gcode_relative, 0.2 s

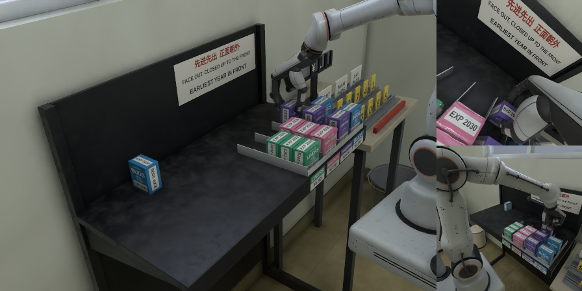R 567 -47 79, -10 -3 -99, 99 13 -10, 31, tips 22 41 175, 33 94 177, 9 93 178, -15 61 79, -31 59 72. Base. Camera -262 942 651, 68 -55 -48, -66 -75 -8

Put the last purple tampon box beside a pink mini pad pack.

G91 G1 X0.2 Y0.0 Z-0.9 A0.0 B0.0 C0.0 S16.1
